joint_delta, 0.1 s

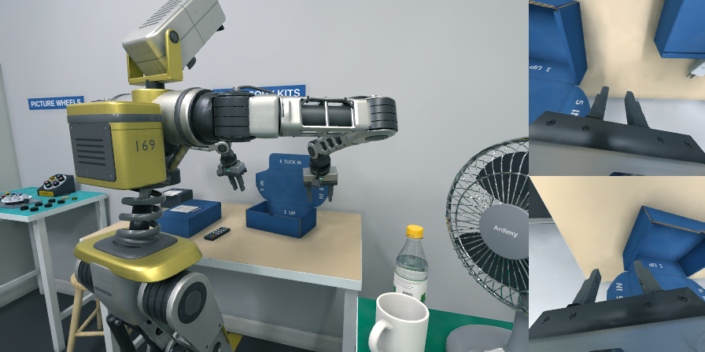R joints 89 55 -107 103 68 -51 32, 523 -236 142, 43 12 -90, -40 91 -6, 60. L joints 78 35 -92 91 59 -67 59, 555 138 135, 41 -3 -91, 8 100 0, 30. Torso joints 430. Base. Camera -439 -567 415, 85 49 -19, 50 -87 -1

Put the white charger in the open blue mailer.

R534571500514613479305507 L507577501503568517405503 T499 B500500500
